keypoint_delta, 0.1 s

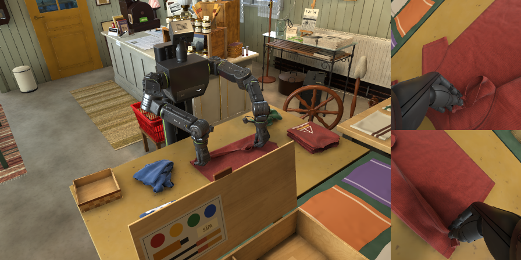R -37 858 1135, -33 80 50, 43 60 -67, 0, tips 12 33 105, 19 42 106, 3 42 106, -10 38 102, -24 40 92. L 243 857 1247, -28 85 44, -47 -52 72, 0, tips 14 -37 105, 19 -45 106, 7 -45 106, -10 -38 103, -23 -40 92. Base. Camera 888, -4 52 86, 100 8 0

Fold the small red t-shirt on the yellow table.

R500500500t503519489i498494496m500501497r499509501l499510501 L500499500t502480489i498508495m497501497r499490501l498490501 B500500500
